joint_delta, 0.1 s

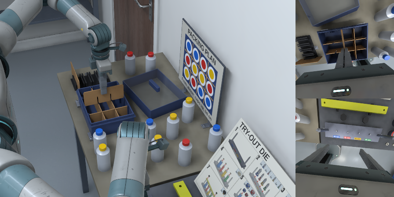R joints 112 66 -106 136 99 -86 69, 417 -315 216, 0 0 -100, 0 -100 0, 128. L joints 99 60 -107 128 -92 80 -110, 468 304 136, 0 0 -100, 4 -100 0, 2. Torso joints 771. Base. Camera 210 -1056 1228, 24 73 -64, 95 -30 1

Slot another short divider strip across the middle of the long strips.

L463497488494458474504498 B500500500
